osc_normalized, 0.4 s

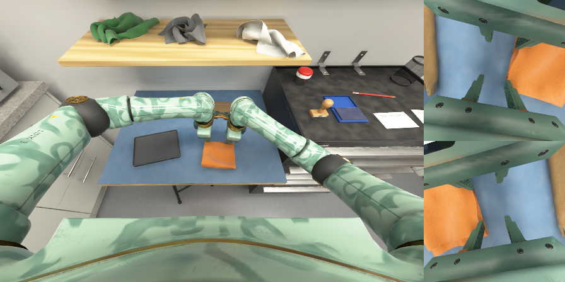R 482 -72 851, 19 14 -97, 98 -10 18, 45. L 490 14 855, 16 -9 -98, -98 11 -17, 45. Base. Head 0 58. Camera 128 0 1381, 53 0 -85, 0 -100 0

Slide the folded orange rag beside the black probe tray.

[0.002, -0.006, 0.112, -0.010, -0.100, 0.002, 0.18, 0.006, 0.005, 0.100, -0.001, -0.098, -0.003, 0.19, 0.000, 0.000, 0.000, 0.000, 0.000]
